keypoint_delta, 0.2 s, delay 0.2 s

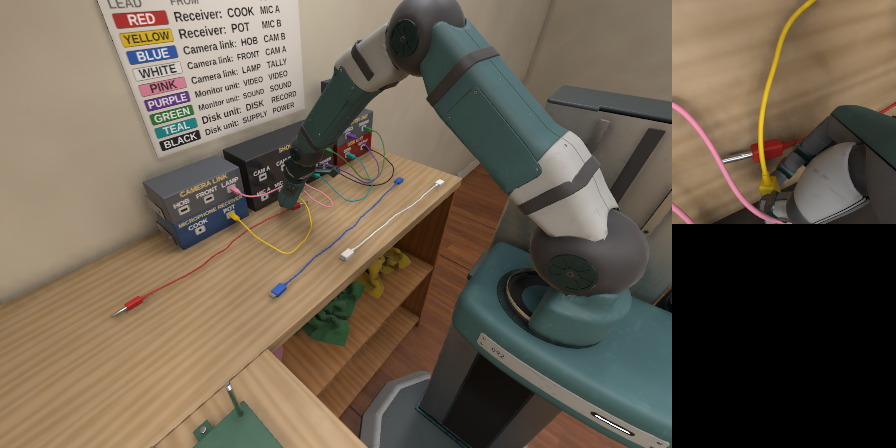R -130 499 780, -12 51 85, -47 73 -50, 2, tips 15 34 125, 17 57 126, 6 45 62. Base. Camera 540, 0 62 79, 100 0 0

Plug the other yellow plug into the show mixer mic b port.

R497501503496502498501495503t502515496i501486495m500500500
